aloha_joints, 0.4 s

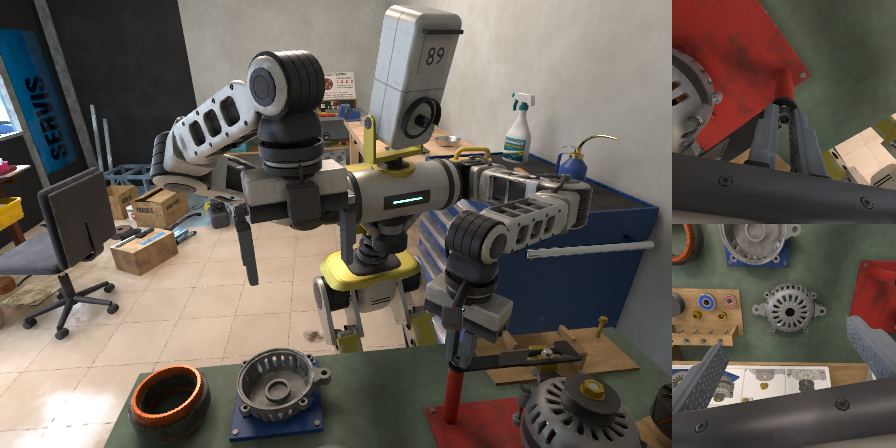R joints 144 52 -114 85 -59 113 -147, 401 -320 358, 0 0 -100, 0 100 0, 110. L joints 99 -4 -86 69 -83 96 9, 439 -89 158, 0 0 -100, -91 -42 0, 12. Torso joints 335. Base. Camera 786 -406 594, -86 30 -42, 34 94 -3
[1.721, -0.071, -1.504, 1.212, -1.449, 1.674, 0.158, 0.11, 2.519, 0.908, -1.983, 1.485, -1.035, 1.976, -2.572, 1.00, 0.335, 0.000, 0.000, 0.000]

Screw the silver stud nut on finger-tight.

[1.704, -0.072, -1.481, 1.214, -1.474, 1.694, -0.765, 0.00, 2.520, 0.907, -1.983, 1.486, -1.035, 1.976, -2.571, 1.00, 0.335, 0.000, 0.000, 0.000]
